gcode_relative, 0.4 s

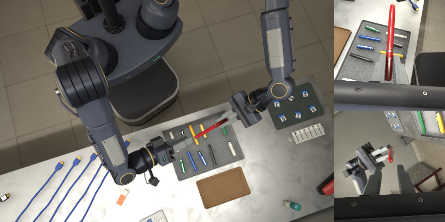R 520 -58 205, 17 95 -26, -47 -16 -87, 27. L 543 81 171, -9 -72 -68, -99 11 1, 12. Base. Camera 538 -151 1011, -16 12 -98, 58 81 0

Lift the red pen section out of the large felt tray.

T1 G91 G1 X0.0 Y2.0 Z-0.9
T2 G91 G1 X0.2 Y0.2 Z3.9 A-0.3 B-0.3 C-2.6 S0.0
